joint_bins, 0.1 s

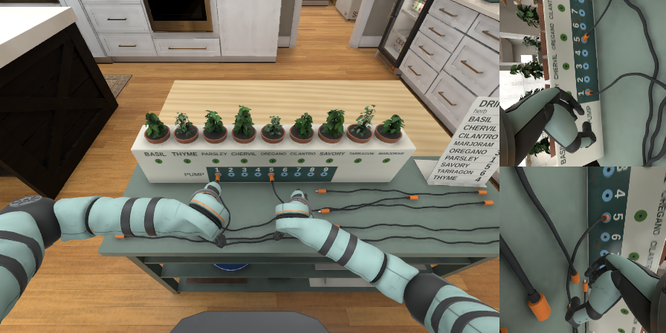R joints 29 25 -50 99 17 -111 68, 470 -185 803, 11 -64 -76, 99 17 0, 27, tips 13 12 91, 13 67 91, 5 37 63. L joints 55 40 -75 120 49 -124 89, 444 133 896, 29 57 -77, -89 45 0, 8, tips 14 -25 90, 15 -54 91, 5 -37 62. Torso joints 286. Base. Head 0 45. Camera 117 0 1411, 65 0 -76, 0 -100 0

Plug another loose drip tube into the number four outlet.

128 128 129 130 129 126 127 87 128 128 128 128 128 128 128 128 128 128 128 128 128 128 128 128 25 128 128 128 128 128 128 128 128 128 128 128 128 128 128 128
